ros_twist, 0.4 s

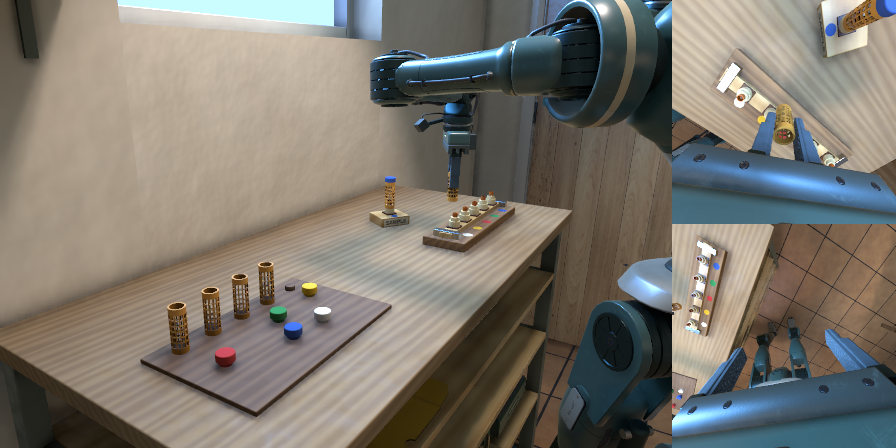R 399 -121 377, 0 0 -100, 0 -100 0, 110. L 492 256 127, 0 -1 -100, 98 -18 0, 25. Base. Camera -690 648 392, 95 -9 -29, -10 -100 0

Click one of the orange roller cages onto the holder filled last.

right_twist: {linear: {x: 0.000, y: 0.000, z: 0.000}, angular: {x: 0.00, y: 0.00, z: 0.00}}
right_gripper: {position: 0.110}
left_twist: {linear: {x: 0.154, y: -0.187, z: 0.020}, angular: {x: 0.00, y: 0.00, z: 0.00}}
left_gripper: {position: 0.022}
cmd_vel: {linear: {x: 0.000, y: 0.000}, angular: {z: 0.000}}
